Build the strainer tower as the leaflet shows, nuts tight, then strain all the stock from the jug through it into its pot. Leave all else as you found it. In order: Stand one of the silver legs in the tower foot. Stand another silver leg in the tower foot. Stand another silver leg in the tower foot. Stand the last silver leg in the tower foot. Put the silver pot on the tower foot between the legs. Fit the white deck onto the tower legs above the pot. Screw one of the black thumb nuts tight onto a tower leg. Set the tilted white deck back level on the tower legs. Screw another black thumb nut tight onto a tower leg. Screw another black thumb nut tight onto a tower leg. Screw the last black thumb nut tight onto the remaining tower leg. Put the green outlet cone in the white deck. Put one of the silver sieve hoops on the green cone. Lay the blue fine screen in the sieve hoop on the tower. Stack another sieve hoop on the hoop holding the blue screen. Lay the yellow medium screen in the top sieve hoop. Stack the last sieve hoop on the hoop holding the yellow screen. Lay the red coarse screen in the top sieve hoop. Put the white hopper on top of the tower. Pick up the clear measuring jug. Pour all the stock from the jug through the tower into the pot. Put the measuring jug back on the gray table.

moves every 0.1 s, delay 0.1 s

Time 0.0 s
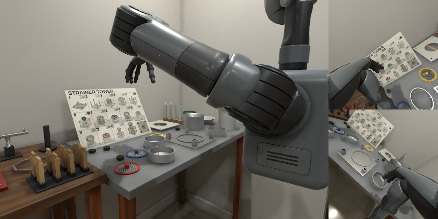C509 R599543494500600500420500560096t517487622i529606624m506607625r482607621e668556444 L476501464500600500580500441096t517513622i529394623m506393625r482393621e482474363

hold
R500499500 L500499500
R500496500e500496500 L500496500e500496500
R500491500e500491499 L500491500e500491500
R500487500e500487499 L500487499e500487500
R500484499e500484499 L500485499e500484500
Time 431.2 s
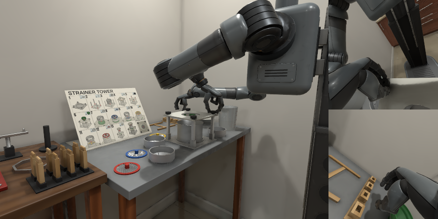C509 R526551590482597517431475568038t516520623i526574625m506574625r487540566e631516522 L562538491500600501404499528022t517471623i525432625m506434625r487458557e504495420

L498497499499530499500
L498498499500514500500
hold
hold
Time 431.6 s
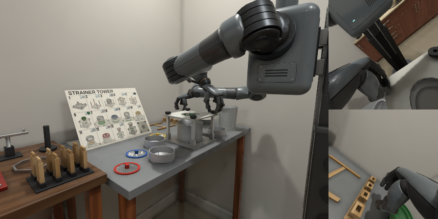C509 R526551590482597517431475568038t516520623i526574625m506574625r487540566e631516522 L563538492501600501426500567022t516471623i525432625m506434625r487458557e511491430

hold
L499500499e498496501
L500501499e498493502
Le498492502
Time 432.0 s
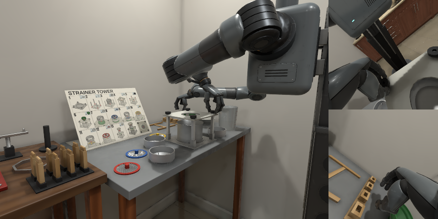C509 R526551590482597517431475568038t516520623i526574625m506574625r487540566e631516522 L563538491500600501426500568022t516471623i525432625m506434625r487458557e510490430

L499501500
hold
L499501500e499497501
hold
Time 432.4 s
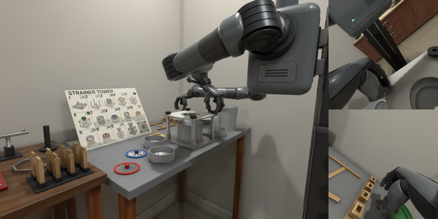C509 R526551590482597517431475568038t516520623i526574625m506574625r487540566e631516522 L563538491500600501426500568022t516471623i525432625m506435625r487458557e510489431

Lt503485496i499511497m500509496r500499500
hold
hold
Lt501493498i500506498m500504498
L498499500499500500500t499500500i500501500m500500501r500501500e499492502
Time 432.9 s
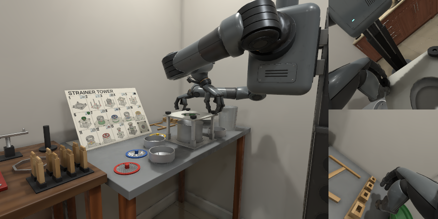C509 R526551590482597517431475568038t516520623i526574625m506574625r487540566e631516522 L563538491500600501426500568022t517472623i525432625m506435624r486457556e510488431

L498499499499501500500t500501500i500499500m500499500e498488503
L498499499499498500500t500502500i500499500m500499500e496491499
L498499499500484501500t500502500i500498500m500498499e489498490
L499500499500468501500t500503500i500498500m500498500e482509477
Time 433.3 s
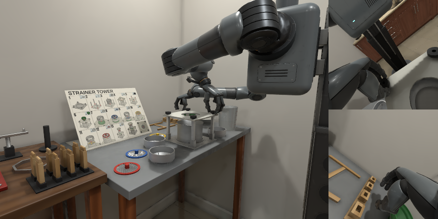C509 R526551590482597517431475568038t516520623i526574625m506574625r487540566e631516522 L563538491500600500425500566027t516474623i526430625m506432625r487458557e509484432

L499501499500455501500t500504500i500496500m500495499r500501504
L500501499501449501500t500504501i500497500r500502506
L501500499501447501500i500499500m500497500r500501507
L501500499501446501500t501502500r500501506
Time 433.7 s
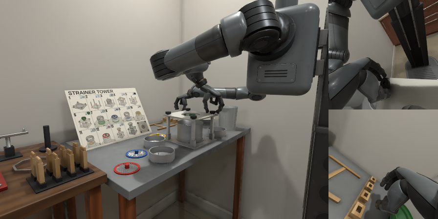C509 R526551590482597517431475568038t516520623i526574625m506574625r487540566e631516522 L562538491499600500400499504035t516478624i526427625m506427624r487459561e500488419

L501500499501447501500r500500504
L500500499501447500500e491510466
L501500499501447500500r500500501
L502500499502447501500r500500501e506527482
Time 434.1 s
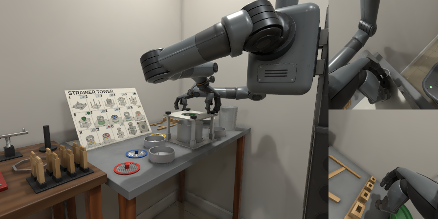C509 R526551590482597517431475568038t516520623i526574625m506574625r487540566e631516522 L561537491499600499427499432036t517479623i526427625m506427625r487460566e493490403

L502499499502448501500
L502499500502447501500
L502499500501447502500
L501498500502447502500e524523526
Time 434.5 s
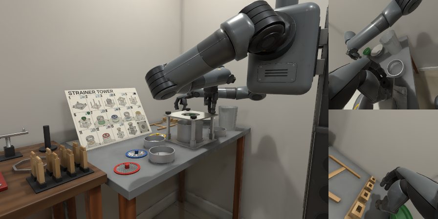C509 R526551590482597517431475568038t516520623i526574625m506574625r487540566e631516522 L562537491500600499497499400036t517479623i526427625m506427625r487460567e498503399

L501498500502453502500
L501498500501460502500e525514527
L501498500501476501500
hold
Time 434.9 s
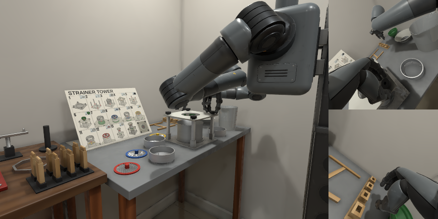C509 R526551590482597517431475568038t516520623i526574625m506574625r487540566e631516522 L562536491500600500557500418036t517479623i526427625m506427625r487460567e509511410

hold
hold
Lt500498500i500504500m500503500
L501501500499500500500t500496500i499506500m500505500
